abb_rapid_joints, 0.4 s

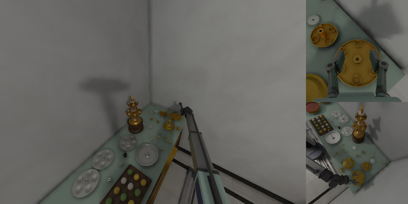R joints -21 81 252 252 38 -42 128, 1042 482 92, 45 62 -64, 81 -59 0, 58. Torso joints 699. Base. Camera 31 216 909, 71 43 -56, 52 -85 0
MoveAbsJ [-21.0,81.0,252.0,252.0,37.7,-42.4,127.9], vmax, fine, tool0;
g_MoveTo 58.3;
Set_torso [699.4];
Set_base [0.0,0.0,0.0];

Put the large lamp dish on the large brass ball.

MoveAbsJ [-21.0,80.4,252.1,252.1,38.0,-42.0,127.3], vmax, fine, tool0;
g_MoveTo 34.3;
